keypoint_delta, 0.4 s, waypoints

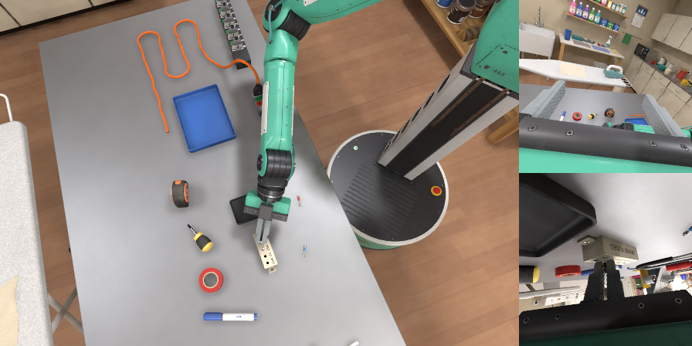R -6 842 117, -17 61 -77, 97 -1 -22, 5. L 317 355 23, -100 7 4, 3 -17 99, 110. Camera 1702, -1 94 34, 100 1 0

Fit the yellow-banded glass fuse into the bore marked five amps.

R494477474517548549509548551 L500500500499500500499500500
